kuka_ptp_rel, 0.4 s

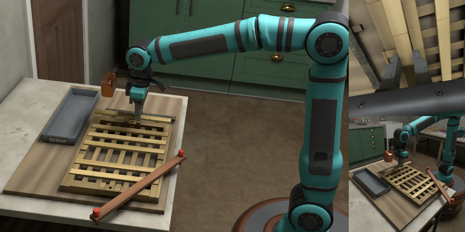R joints 15 5 107 -1 68 -9, 661 -168 846, 0 -1 -100, 10 99 -1, 21. Camera 585 1082 1621, -3 -85 -52, -100 -1 8

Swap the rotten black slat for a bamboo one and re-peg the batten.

PTP_REL {A1 -8.47, A2 -0.49, A3 0.60, A4 0.16, A5 -0.05, A6 8.65}
GRIP(0.0)
